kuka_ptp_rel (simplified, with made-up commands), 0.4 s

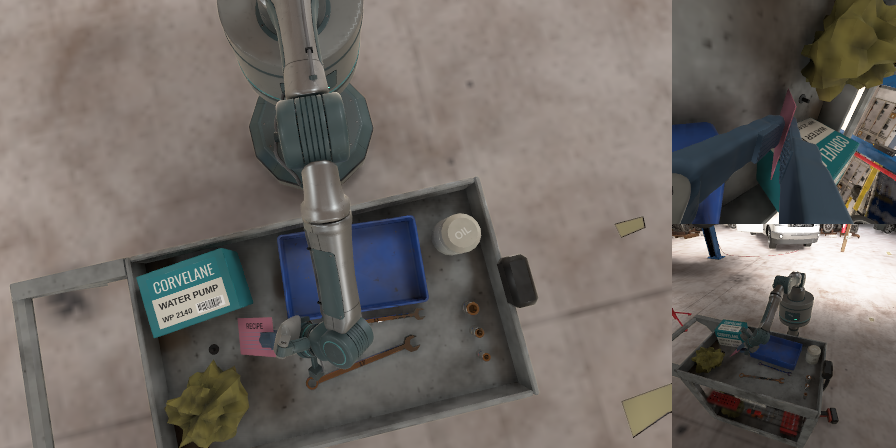R joints 5 69 52 132 -69 24, 748 -235 977, -8 -69 -72, -9 -71 70, 2. Torso joints 279. Camera 648 -55 1953, -11 3 -99, 24 97 0

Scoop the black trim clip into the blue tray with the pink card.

PTP_REL {A1 0.66, A2 2.21, A3 -1.00, A4 -0.40, A5 1.32, A6 0.54}
GRIP(0.0)
